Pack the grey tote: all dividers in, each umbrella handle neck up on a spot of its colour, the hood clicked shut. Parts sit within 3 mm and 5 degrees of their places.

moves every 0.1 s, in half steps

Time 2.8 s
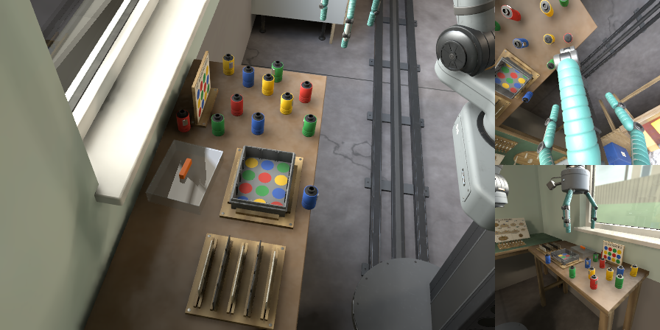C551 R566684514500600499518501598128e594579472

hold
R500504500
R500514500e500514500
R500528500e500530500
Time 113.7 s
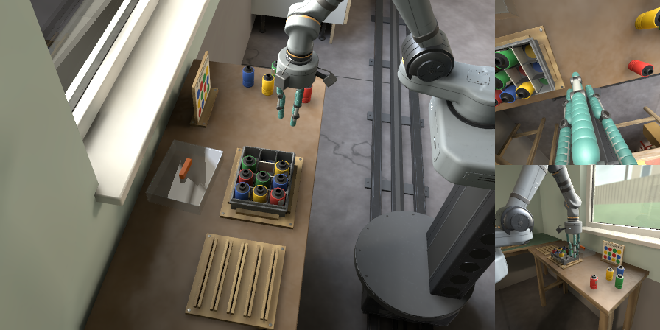C551 R533731482499600500467499594034e573612481

R537504601
R537502601502500498500
R537502601
R535504601500500498500
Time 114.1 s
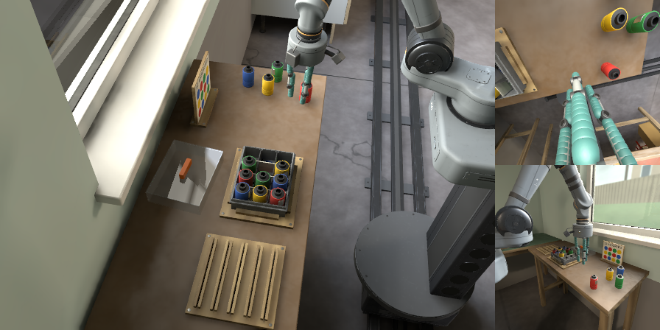C551 R542731507499600500467499594034e579612495

R535506601
R535510597
R526520570
R514528539
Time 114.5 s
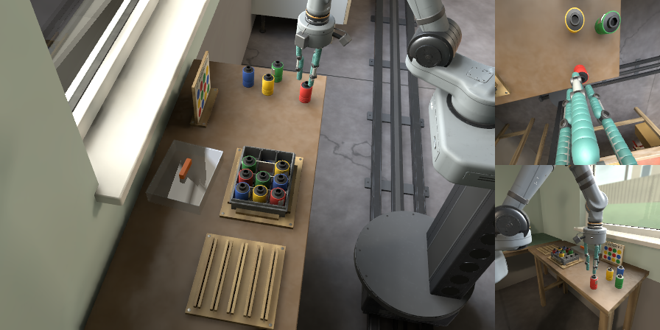C551 R549734527499600499467501594034e582614509

R505520516
R500506504
hold
hold
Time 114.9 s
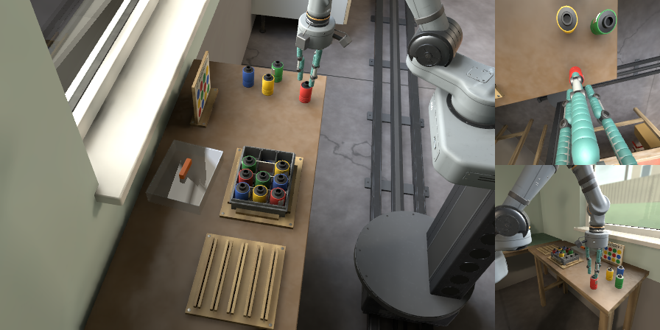C551 R550737529500600500467500594034e581616511

R498516498500500500494
R498530498
R498524500
R500508500500500500480
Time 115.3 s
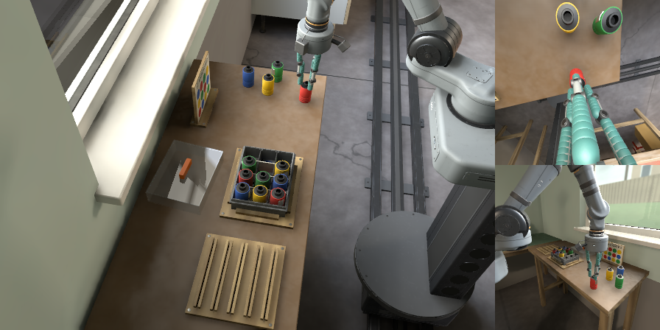C551 R549741529500600500467500594028e578618512

R500500500
R498500498
hold
hold
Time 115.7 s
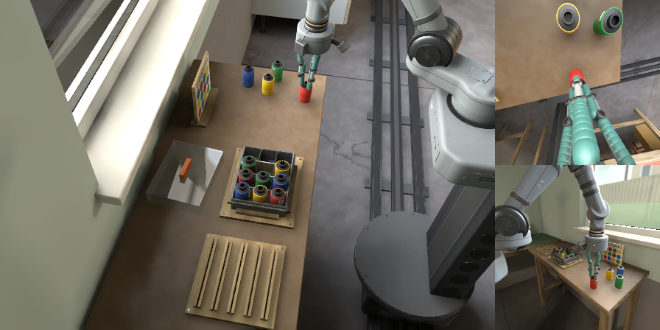C551 R549741528500600500467500594018e578618512

hold
R500496500
R500476500
R500448500
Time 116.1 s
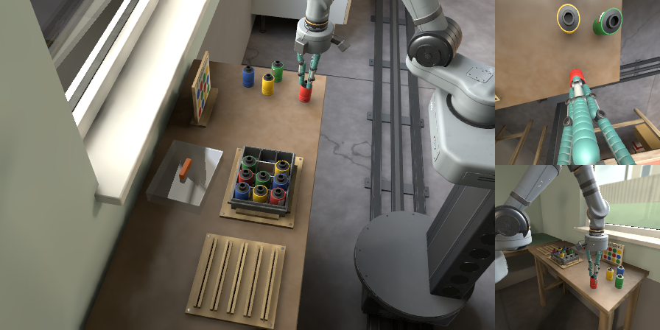C551 R549739528500600500467500594018e579617511

R502420500
R502406496
R490414473
R477432444
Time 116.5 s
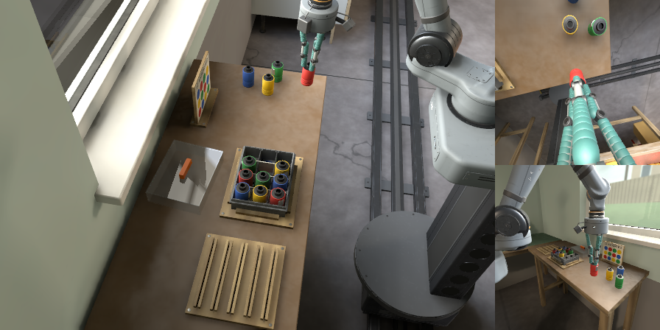C551 R548720526499600500467500594018e589609504

R467460419
R459486405
R459500401
R459502401
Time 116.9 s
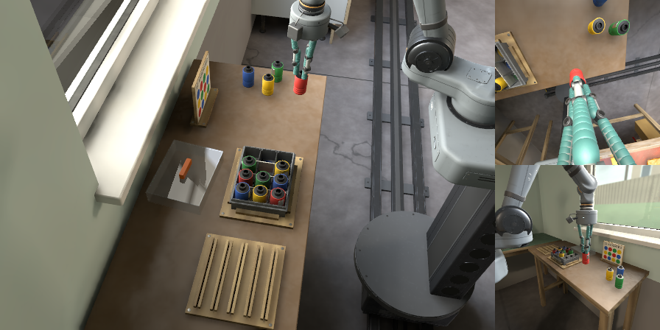C551 R540715507500600500467500594018e587608492

R459500401
R459498401
R461500401
R461500401
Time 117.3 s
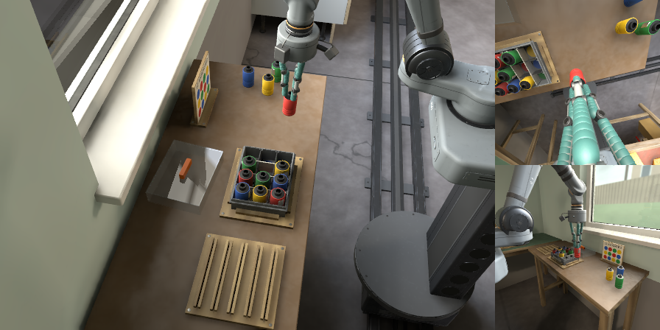C551 R532715485500600500467500594018e580609481

R459500403
R459500403
R459500401
R459502403
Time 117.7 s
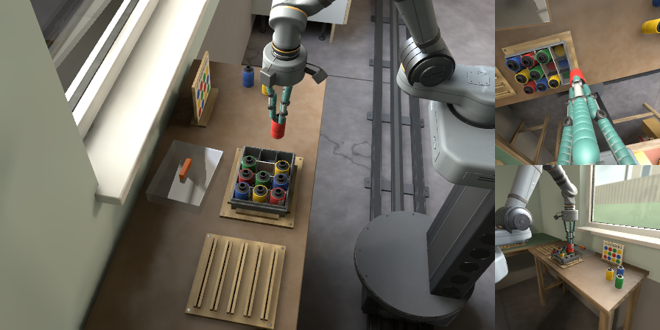C551 R523715464500600500467500594018e573611469

R464512409
R469524419
R480538452
R493542485
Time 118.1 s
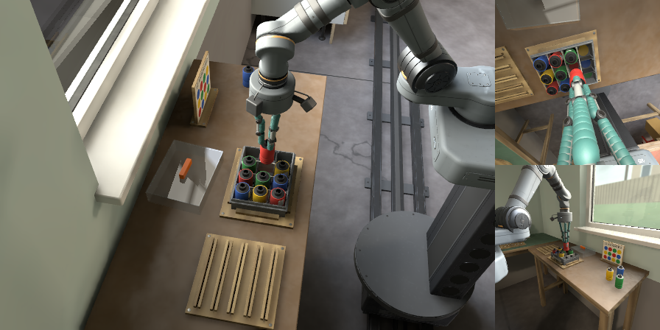C551 R516721447501600501467499594018e565616458

R500528502
R500508504
hold
hold
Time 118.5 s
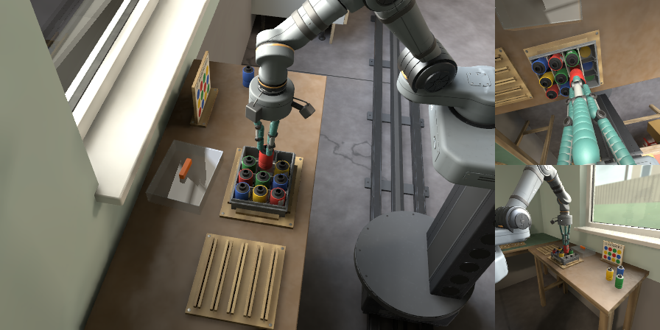C551 R516724447500600500467500594018e564617458

R502508500
R502520500
R502536500
R500546500
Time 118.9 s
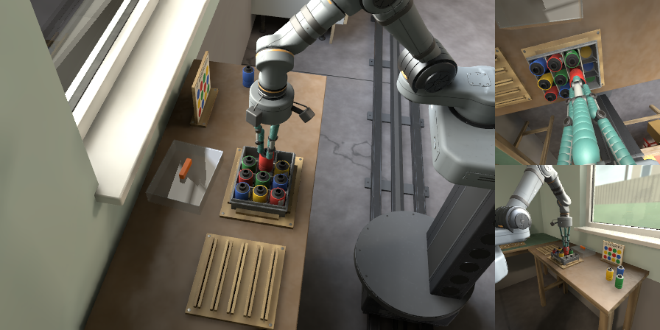C551 R516728447500600500467500594018e562618458

R500548500
R500542500
R500526500
R500510500500500500510
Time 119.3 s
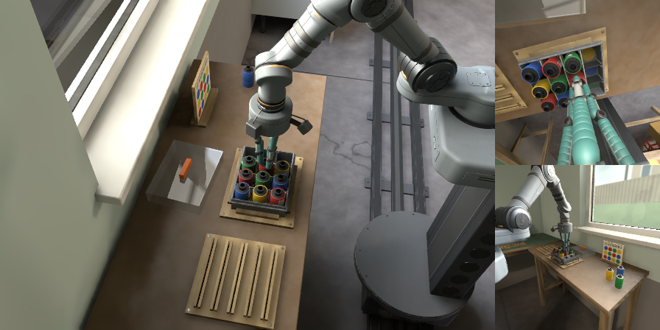C551 R516737447500600500467500594018e558622457

R500500500500500500506
hold
R500500500
hold
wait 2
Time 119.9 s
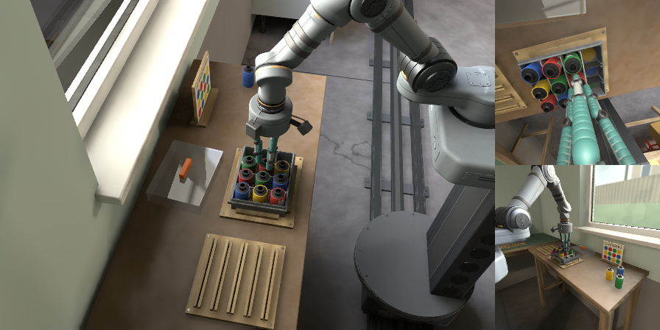C551 R516737447500600500467500594024e558622457

R500474504
R501450514
R503458550
R504480590
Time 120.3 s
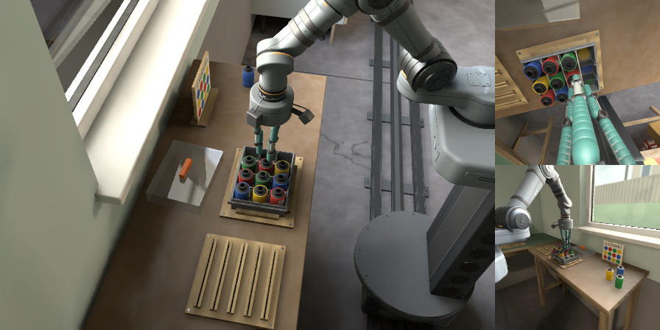C551 R517730452500600500467500594024e561619460

R504496612
R504502614
R506504610
R506504610500500500510
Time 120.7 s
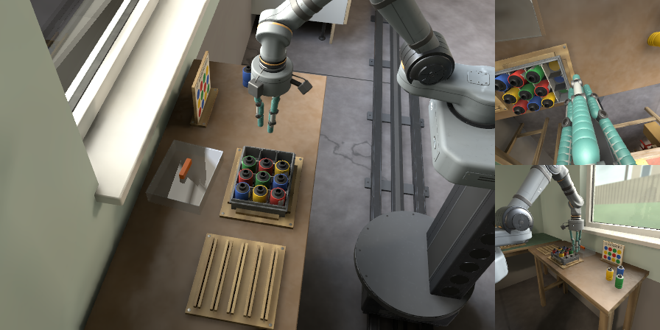C551 R517730476500600500467500594024e563618476

R504504610
R504504612
R504504612
R506504612502500500500
